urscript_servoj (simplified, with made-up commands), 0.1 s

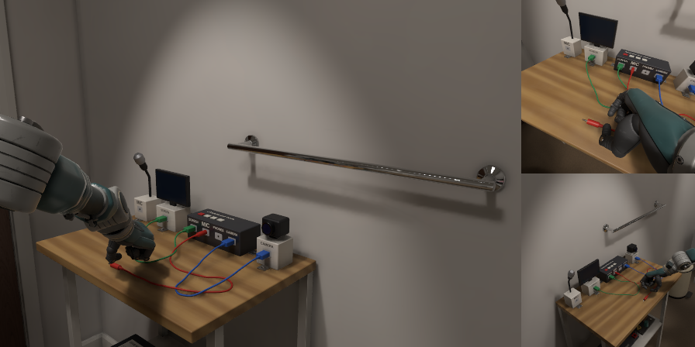R joints 92 92 -123 123 -127 20 -115, 422 -261 32, 4 47 -88, 100 -8 0, 7, tips 17 31 106, 18 63 108, 6 43 74, -10 41 66, -21 39 59. Torso joints 614. Base. Camera -181 -1005 441, 83 52 -22, 53 -85 1
servoj([1.6046, 1.6044, -2.1535, 2.1552, -2.2187, 0.3569, -2.0110])
rq_move(238)
set_thumb([0.017, 0.031, 0.106])
set_index([0.018, 0.063, 0.108])
set_middle([0.006, 0.043, 0.074])
set_ring([-0.010, 0.041, 0.066])
set_little([-0.021, 0.039, 0.059])
set_torso([0.614])
set_base([0.000, 0.000, 0.0000])

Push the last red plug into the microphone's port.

servoj([1.5854, 1.5599, -2.1700, 2.1602, -2.3449, 0.3455, -1.8824])
set_thumb([0.017, 0.032, 0.106])
set_index([0.018, 0.062, 0.108])
set_middle([0.006, 0.044, 0.074])
set_base([0.000, 0.000, -0.0002])
